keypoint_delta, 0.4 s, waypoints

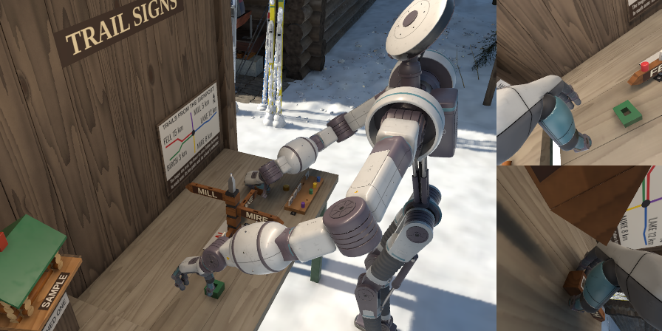R 20 1318 1778, 29 82 50, -86 0 51, 57, tips 21 19 153, 30 96 155, 6 96 154. L -210 1209 1070, -1 100 0, 90 0 -43, 76, tips 21 -9 153, 30 -106 154, 5 -106 154. Base. Camera 1347, -2 56 83, 100 3 0

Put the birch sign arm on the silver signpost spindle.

R500500500488500507511500493t500507500i500492500m500492500 L500500500504500498496500502t500501500i500500500m500500500 B500500500
